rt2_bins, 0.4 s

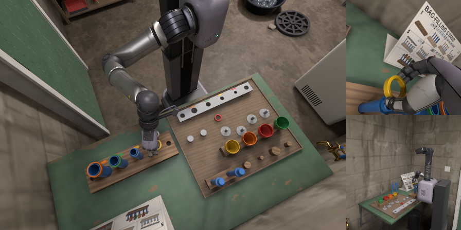R 411 -436 207, 0 2 -100, 81 -58 -1, 35, tips 14 14 104, 20 62 105, 5 62 105, -8 36 47. Base. Camera 570 -426 869, -33 15 -93, 49 87 -3

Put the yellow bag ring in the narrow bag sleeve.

0 112 81 123 128 128 99 190 128 128 128 128 128 128 128 128 128 128 128 128 128 128 128
